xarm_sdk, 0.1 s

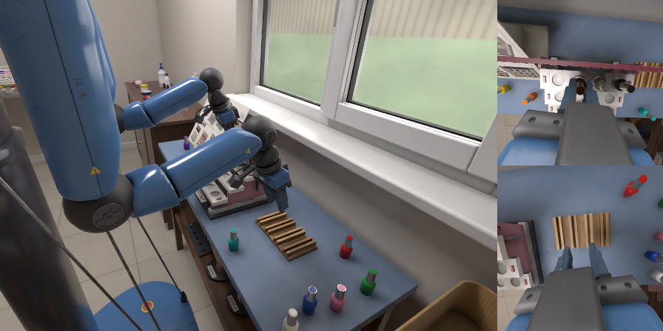R 457 -153 134, 34 4 -94, 11 -99 0, 34. L 474 162 189, 33 -3 -94, -11 -99 0, 17. Base. Camera 112 -607 535, 43 78 -46, 88 -47 3
right.set_servo_cartesian([456.8, -153.5, 133.6, -180.0, -19.9, 6.2])
right.set_gripper_position(311)
left.set_servo_cartesian([473.6, 161.5, 189.5, -179.8, -19.7, -6.3])
left.set_gripper_position(158)
base.move(0.0, 0.0, 0.0)

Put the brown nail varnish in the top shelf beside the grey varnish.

left.set_servo_cartesian([473.6, 161.4, 186.9, -179.8, -19.7, -6.3])
left.set_gripper_position(0)
base.move(0.1, -0.1, 0.0)
